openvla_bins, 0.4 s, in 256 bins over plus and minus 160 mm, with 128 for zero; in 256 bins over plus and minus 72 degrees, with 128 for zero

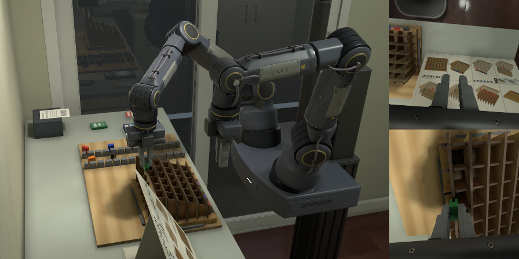R -150 102 1544, -3 88 47, 96 -11 27, 12. L 67 74 1231, -3 88 47, 28 46 -84, 14. Base. Camera 987, 4 -88 -47

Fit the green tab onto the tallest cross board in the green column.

128 134 131 128 128 128 0 128 128 128 128 128 128 32 128 128 128
